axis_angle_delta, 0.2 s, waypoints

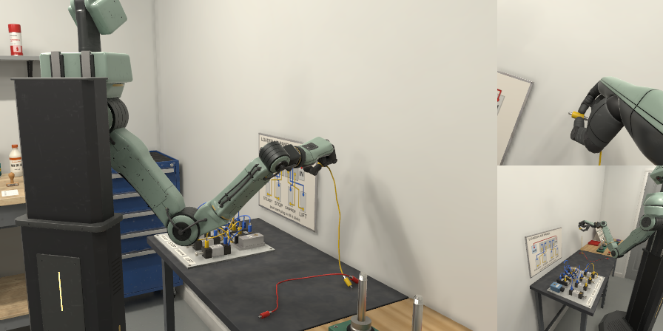R 337 -628 356, 70 -26 -66, 42 -60 68, 1, tips 23 40 129, 24 67 131, 8 54 75, -13 52 67. Base. Camera -1187 -768 651, 95 24 -19, 25 -97 0

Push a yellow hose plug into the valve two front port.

position: 0.1 -0.1 3.1; rotation: -0.80 -0.53 0.27 3.7; gripper: 0.0; thumb: 0.1 0.7 -0.3; index: 0.1 -0.6 -0.3; middle: 0.0 0.0 0.0; ring: 0.0 0.0 0.1
base: 0.0 0.0 0.0
